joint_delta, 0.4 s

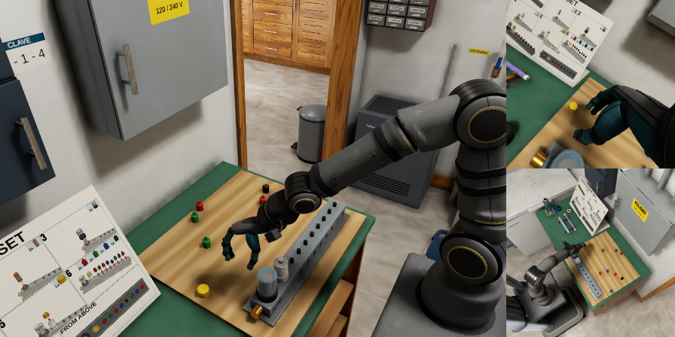R joints 12 8 34 124 -18 10 43, 462 189 955, -2 30 -95, 100 1 -1, 40, tips 13 13 104, 18 66 105, 3 65 105. Torso joints 531. Base. Camera 113 639 1579, 47 -68 -57, -83 -55 -2

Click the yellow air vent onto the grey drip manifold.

R699756656410531400379499t500500500i500500500 B500500500
